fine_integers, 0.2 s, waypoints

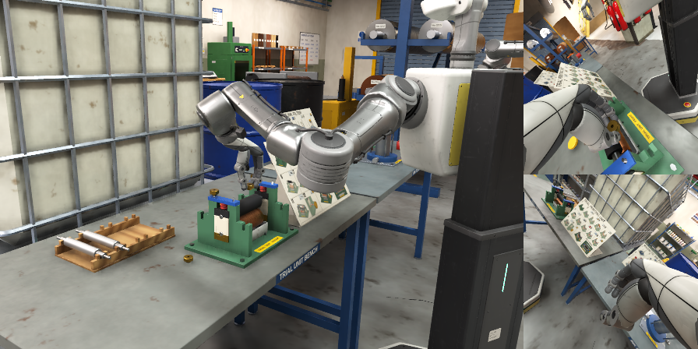R 407 -448 351, 0 0 -100, 57 82 0, 34, tips 14 26 134, 25 76 136, 7 76 136, -11 76 131. L 206 568 201, -1 0 -100, -40 92 0, 17, tips 16 -34 134, 25 -67 136, 7 -67 135, -11 -47 60. Base. Camera -851 1033 539, 87 -41 -26, -42 -91 2
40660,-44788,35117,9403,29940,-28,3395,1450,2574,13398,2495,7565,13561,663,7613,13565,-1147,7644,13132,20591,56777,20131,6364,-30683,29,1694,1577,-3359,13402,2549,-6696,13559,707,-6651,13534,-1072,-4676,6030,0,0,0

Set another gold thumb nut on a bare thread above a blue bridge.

40682,-44778,35120,9340,29928,-10,3388,1428,2559,13406,2492,7562,13563,662,7560,13561,-1149,7648,13130,25103,51594,20870,4896,-31033,294,152,1686,-5502,12687,2345,-5598,13158,669,-5649,13126,-1071,-4683,6030,1,-7,1
